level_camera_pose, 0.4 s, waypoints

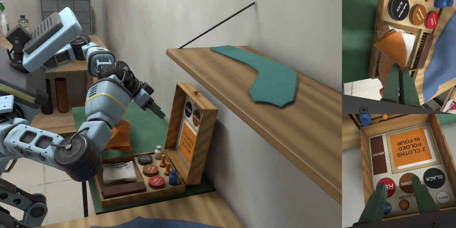R -11 513 1051, 67 70 24, -34 1 94, 40. L -181 630 1171, 22 79 -57, 27 -61 -74, 4. Base. Camera 799, 3 44 90, 100 -6 0
R497628513567570524466501594040 L455657543522579443527439426004 B500500500

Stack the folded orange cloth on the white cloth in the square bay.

L464661507525571434524429433004
